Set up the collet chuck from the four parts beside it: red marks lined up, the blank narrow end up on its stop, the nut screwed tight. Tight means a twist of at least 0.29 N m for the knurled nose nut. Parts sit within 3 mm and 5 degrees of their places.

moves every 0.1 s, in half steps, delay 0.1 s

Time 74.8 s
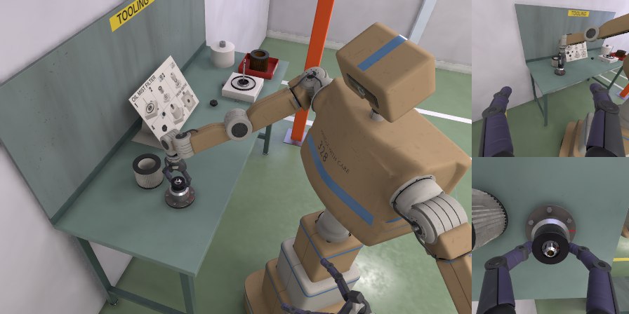C545 R451771480500600500592500460050t500467645i500534646e510690479 L550693338433528569570494571126t500575646i500426647e647694305

hold
Rt500519495i500472492
Rt500501500i500499500
Rt500498500i500502500
R505496502t500496500i500504500
R505496502500500500500t500497500i500504500
Rt500498500
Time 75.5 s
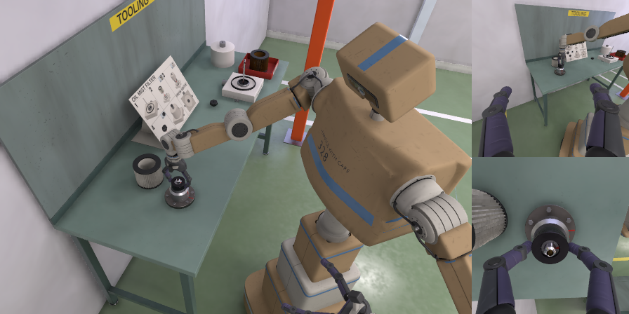C545 R451771479500600500592500460056t500463646i500536646e510690479 L550693338433528569570494571126t500575646i500426647e647694304

hold
hold
R503498503500476500500t500499500
R502498504500434500500e508518503
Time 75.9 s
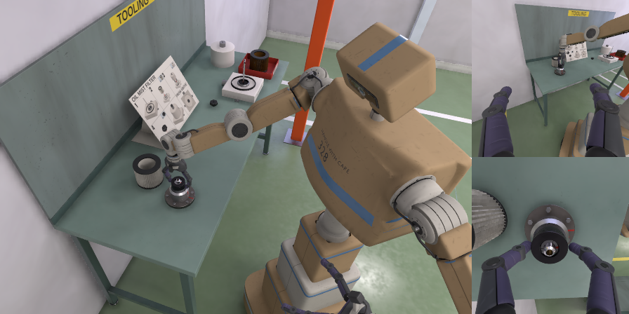C545 R451771479500600500592500461061t500461646i500539646e510690479 L550693338433528569570494571126t500575646i500426647e647694304

R502496506498400501500
R504498505498390501500
R504498505498388501500
R504498505500390500500
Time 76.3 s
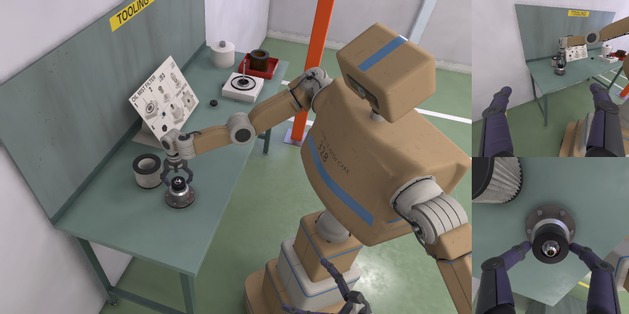C545 R451771479500600500596500529062t500460646i500539646e513695480 L550693338433528569570494571126t500575646i500426647e647694304

R502496506500390500500
R502498506498388501500
R503498503498390501500
R503498503498388501500
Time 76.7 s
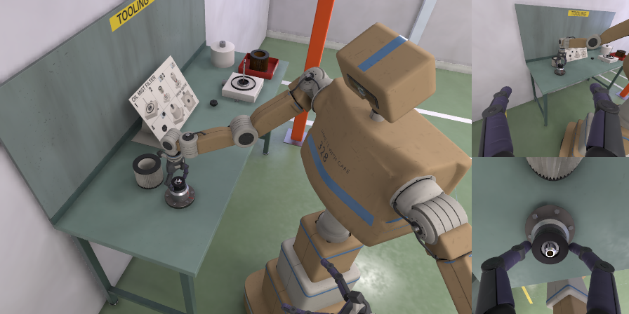C545 R451771480500600500546500589062t500460646i500539646e516701483 L550693338433528569570494571126t500575646i500426647e647694304

R502496504498390501500
R502498504498392501500
R503498503498390501500
R503498503498390501500
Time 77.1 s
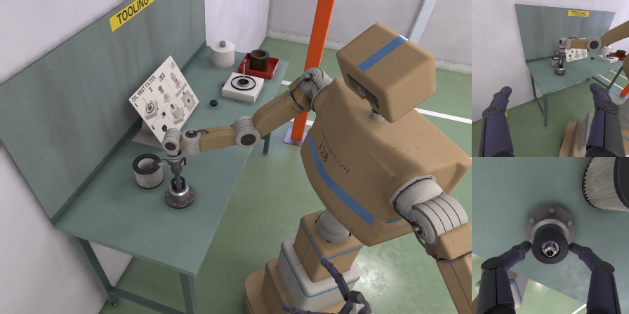C545 R451771480500600501468500595062t500460646i500539646e518705486 L550693338433528569570494571126t500575646i500426647e647694304

R502496504498392501500
R502498504499392498500e488484518
R501498502499390498500
R501498502497390499500
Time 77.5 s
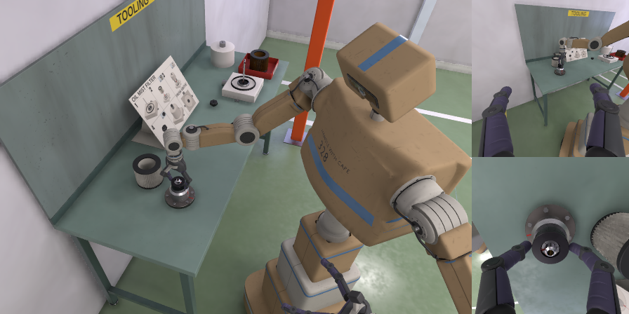C545 R451771480500600501410500544062t500460646i500539646e518705490 L550693338433528569570494571126t500575646i500426647e647694304

R503496501497388499500
R503496503498390501500
R503496503498388501500
R503498503499388498500
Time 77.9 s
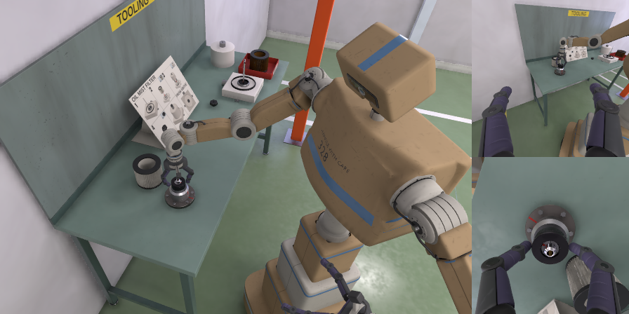C545 R451771480499600501406500466062t500460646i500539646e515701493 L550693338433528569570494571126t500575646i500426647e647694304

R503496503499388498500
R503496503499392498500
R505496502499390498500
R503496503498390501500
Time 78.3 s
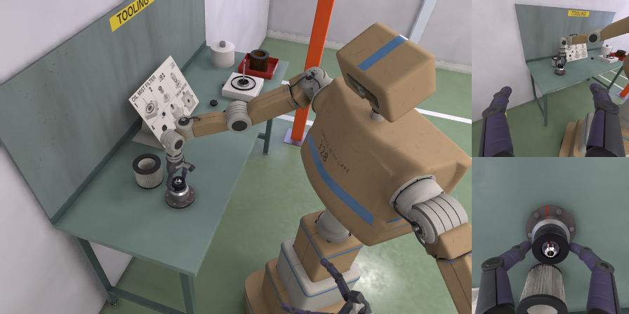C545 R451771480500600501460501408062t500460646i500539646e511695495 L550693338433528569570494571126t500575646i500426647e647694304

R503496503498390501500
R503496503500388500500
R505496502500390500500
R504496500500388500500
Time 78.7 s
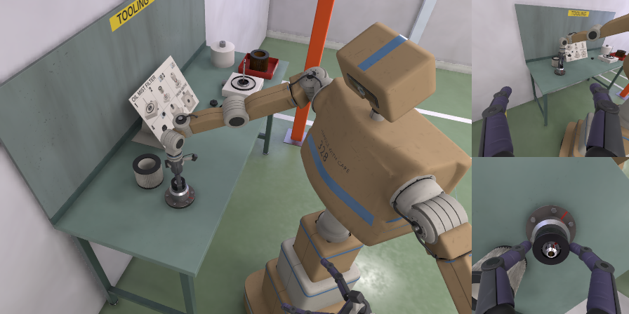C545 R451771480500600500538500407062t500460646i500539646e508689496 L550693338433528569570494571126t500575646i500426647e647694304

R503496503500414500500
R503496501500454500500
hold
hold
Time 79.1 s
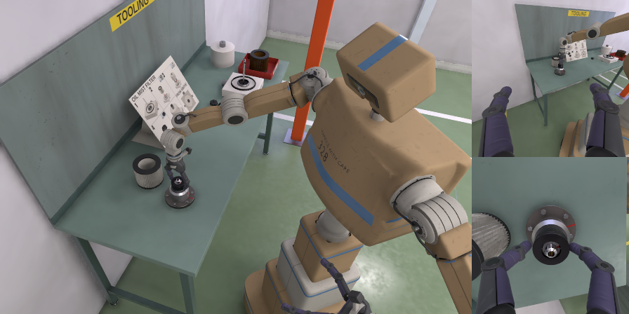C545 R451771480500600500577500437062t500460646i500539646e507687495 L550693338433528569570494571126t500575646i500426647e647694304

hold
Rt500505500i500495500
hold
Rt500505500
Rt500505500i500501500
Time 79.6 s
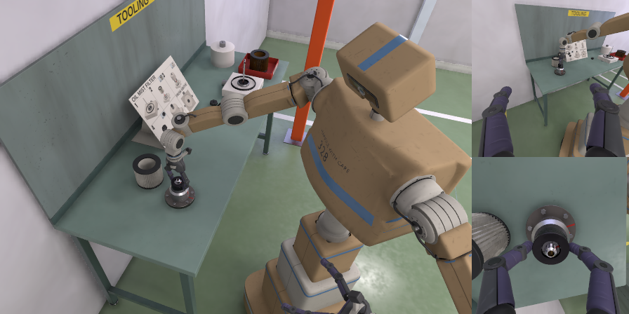C545 R451771480500600500577500436056t500464646i500536646e507687495 L550693338433528569570494571126t500575646i500426647e647694304

Rt500506499i500490499
Rt500520495i500469492
Rt500532489i500452480
Rt500535487i500449476
R503496503500524500500t500537486i500449475
R503496503500566500500
R505496502500598500500
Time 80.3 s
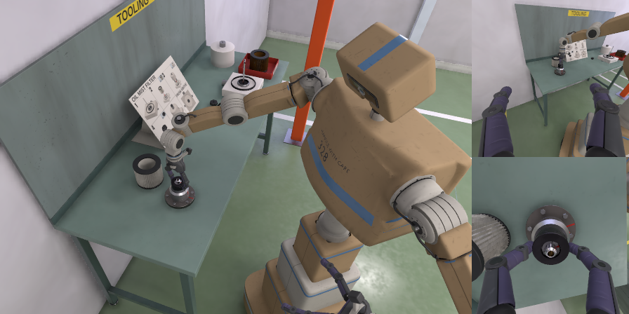C545 R451771480500600500573500432051t500467646i500534646e507687495 L550693338433528569570494571126t500575646i500426647e647694304

R505496502500610500500
R505496502500610500500
R505496502500610500500e512524502
R503496501500612500500
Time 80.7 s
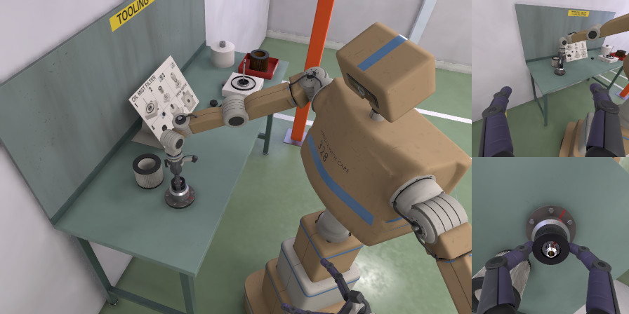C545 R451771480500600500508500400050t500467646i500534646e508689495 L550693338433528569570494571126t500575646i500426647e647694304

R503496501500610500500
R503496501501612502500
R503496501501610502500
R503496501501614502500
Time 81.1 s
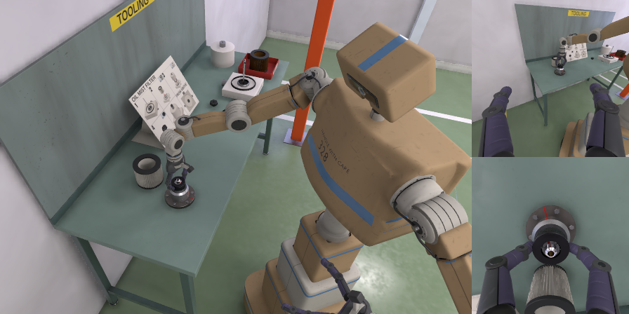C545 R451771480500600500435500424050t500467646i500534646e511695495 L550693338433528569570494571126t500575646i500426647e647694304

R503496501500614500500
R502496504500610500500
R502496504501610502500
R502496504501612502500
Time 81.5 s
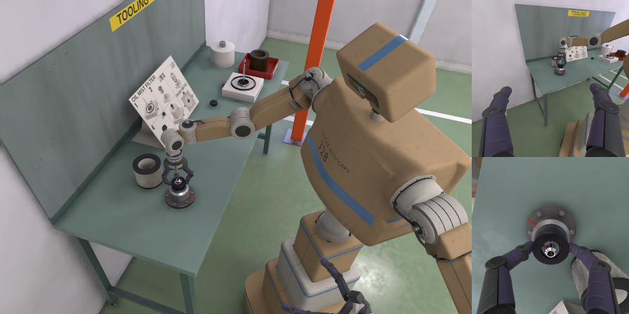C545 R451771480501600500400501495050t500467646i500534646e515701493 L550693338433528569570494571126t500575646i500426647e647694304

R502496504501610502500
R502496504500612500500
R502496504500610500500
R502496504501608502500
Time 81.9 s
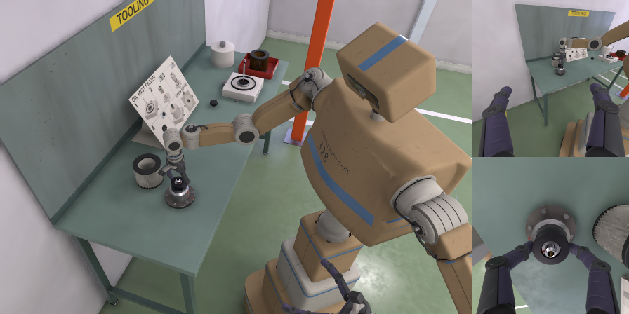C545 R451771480500600500428501569050t500467646i500534646e518705490 L550693338433528569570494571126t500575646i500426647e647694304

R502496504503610501500
R502496504502612499500
R502496504500612500500
R504496505500612500500
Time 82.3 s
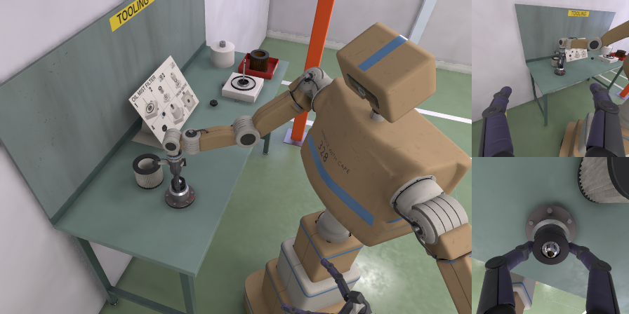C545 R451771480500600500498500600050t500467646i500534646e518704486 L550693338433528569570494571126t500575646i500426647e647694304

R504496505502612499500
R503496503502610499500e484474483
R503496503502608499500
R504496505500612500500
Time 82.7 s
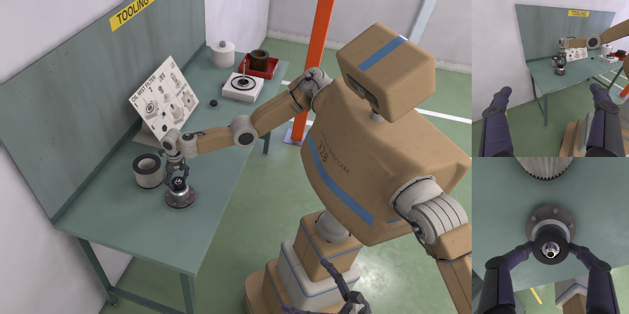C545 R451771480500600500570500571050t500467646i500534646e516700483 L550693338433528569570494571126t500575646i500426647e647694304

R504496505500610500500
R503496503502610499500
R505496502502612499500
R505496502500586500500
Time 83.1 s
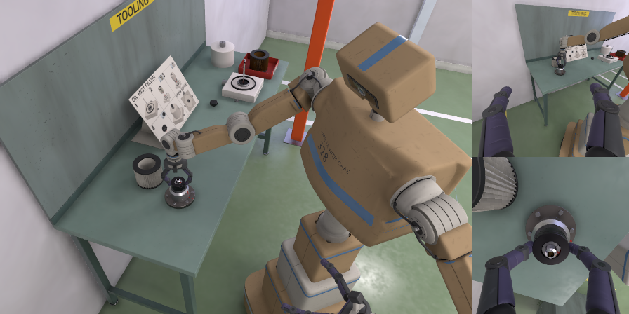C545 R451771480500600500600500498050t500467646i500534646e512693480 L550693338433528569570494571126t500575646i500426647e647694304

R505496502500544500500
hold
hold
R505496502500500500500t500528491i500459484
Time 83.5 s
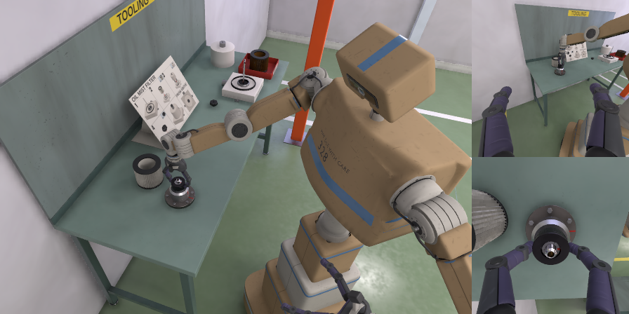C545 R451771480500600500592500460050t500467646i500534646e510690479 L550693338433528569570494571126t500575646i500426647e647694304

Rt500510498i500485497
Rt500499500i500501500
Rt500497500i500503500
Rt500496500i500505500
Rt500495500i500505500
Ri500503500
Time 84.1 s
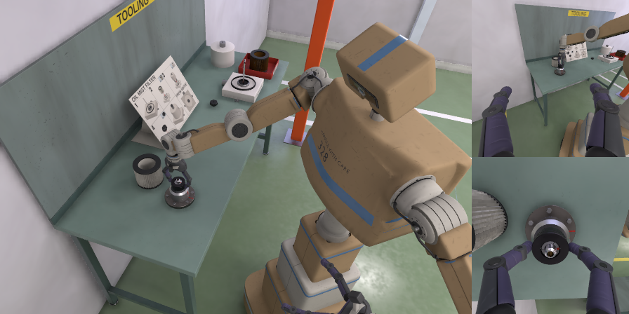C545 R451771480500600500592500460057t500463646i500537646e510690479 L550693338433528569570494571126t500575646i500426647e647694304

Rt500498500
R503496503500492500500
R503496503500456500500e504512505
R504496505500416500500
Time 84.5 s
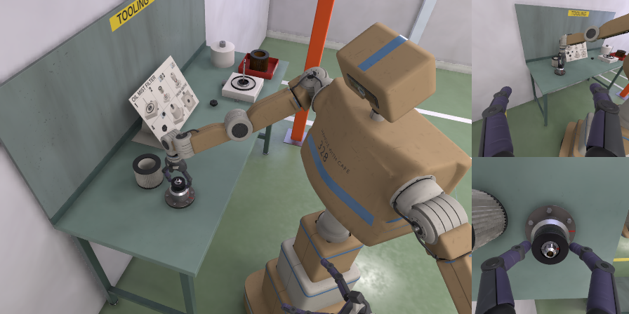C545 R451771480500600500592500462063t500460646i500540646e510690479 L550693338433528569570494571126t500575646i500426647e647694304

R504498505500392500500
R503498503498390501500
R503498503498390501500e515532515
R503498503500388500500
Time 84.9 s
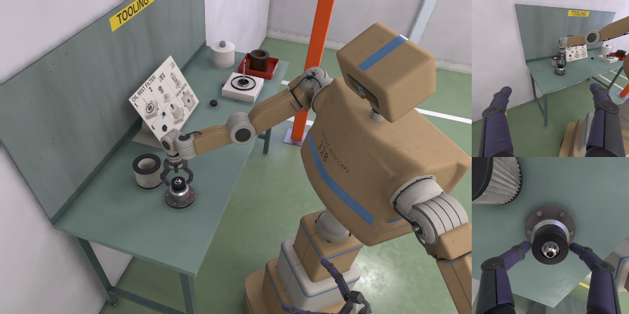C545 R451771480500600500596500528063t500460646i500540646e513696480 L550693338433528569570494571126t500575646i500426647e647694304

R503498503500388500500
R503498503498390501500
R502498504498390501500
R502498504498390501500
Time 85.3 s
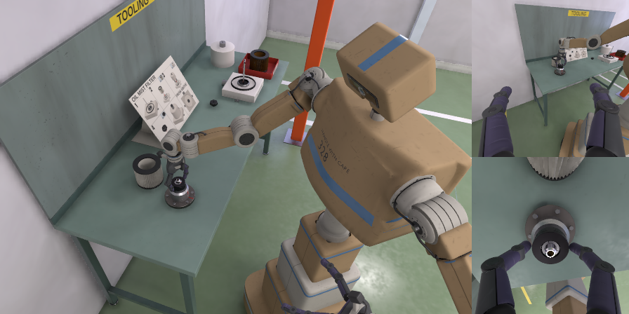C545 R451771480500600500545500589063t500460646i500540646e517702484 L550693338433528569570494571126t500575646i500426647e647694304

R502498504500388500500
R503496503500388500500
R503496503497390499500
R502498504497390499500
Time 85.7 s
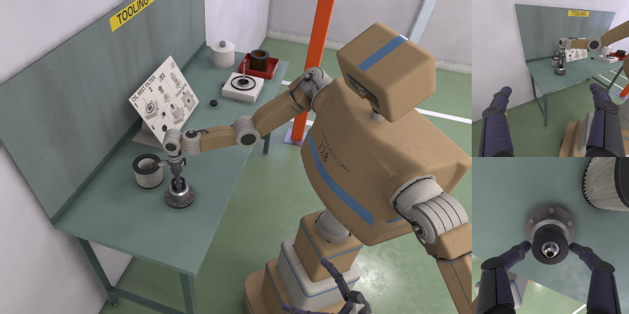C545 R451771480500600501468499595063t500460646i500540646e518705487 L550693338433528569570494571126t500575646i500426647e647694304

R502498504497388499500
R502498504498390501500
R503496503498390501500e482482520
R503498501499390498500
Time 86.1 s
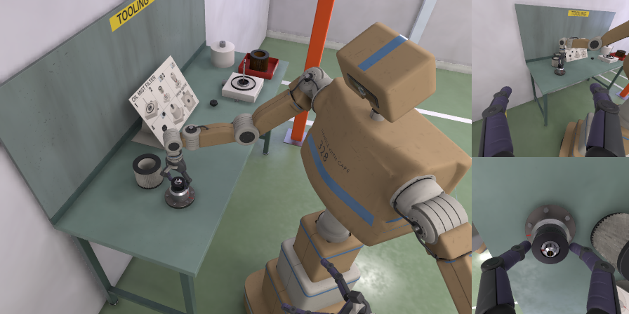C545 R451771480500600501414500552063t500460646i500540646e518704490 L550693338433528569570494571126t500575646i500426647e647694304

R503496501499388498500
R503496503497392499500
R503496503497390499500
R503496503497390499500
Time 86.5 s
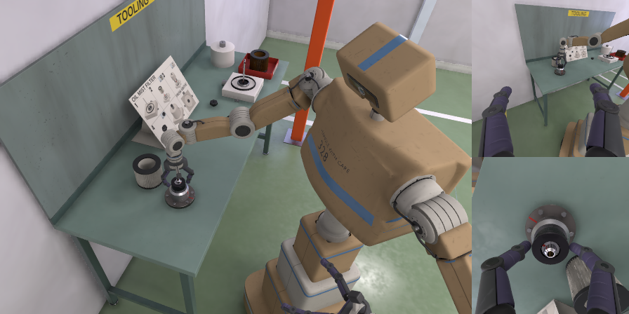C545 R451771480500600501406500465063t500460646i500540646e514699494 L550693338433528569570494571126t500575646i500426647e647694304

R503496503499392498500
R503496503500390500500
R503496503500390500500
R505496502499390498500
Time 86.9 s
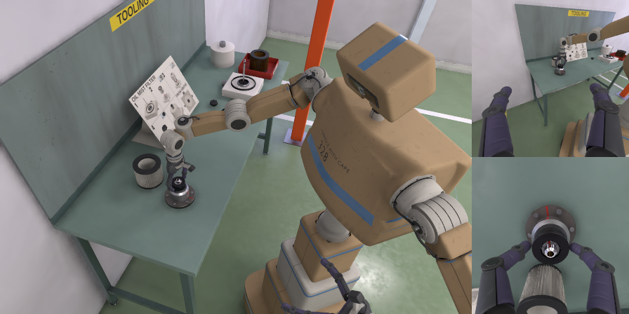C545 R451771480500600500460500408063t500460646i500540646e510693496 L550693338433528569570494571126t500575646i500426647e647694304

R504496500499390498500
R503496501498390501500
R503496503498388501500
R503496503500396500500e499498498
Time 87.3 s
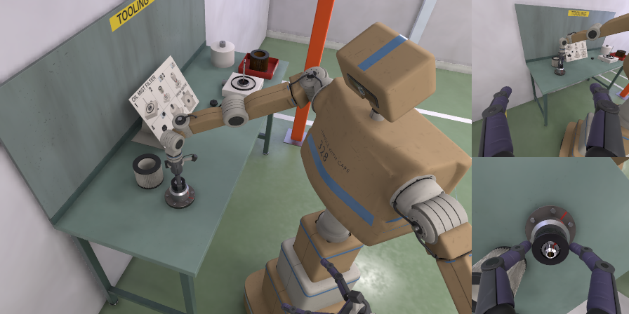C545 R451771480500600500537500407063t500460646i500540646e507688495 L550693338433528569570494571126t500575646i500426647e647694304

R505496502500432500500
R505498502500472500500
hold
hold
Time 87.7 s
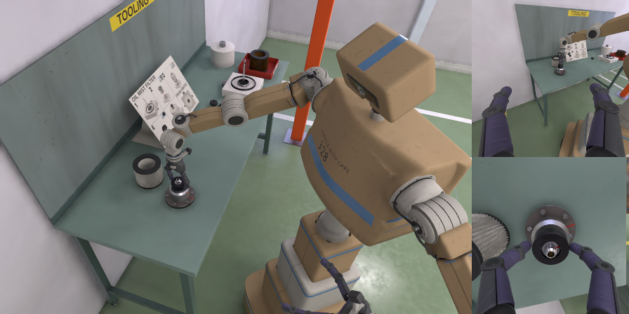C545 R451771480500600500577500436063t500460646i500540646e507688495 L550693338433528569570494571126t500575646i500426647e647694304

Rt500505500i500495500
hold
Rt500505500i500495500
Rt500505500i500499500
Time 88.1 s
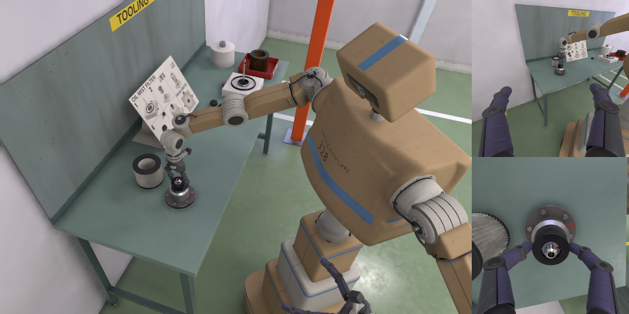C545 R451771480500600500577500437057t500464646i500537647e507688495 L550693338433528569570494571126t500575646i500426647e647694304

Rt500501500i500499500
Rt500513498i500479496
Rt500526492i500460486
Rt500536486i500449476
R503496501500508500500
R503496501500544500500t500537485i500449475
R504494500501584502500t500536486
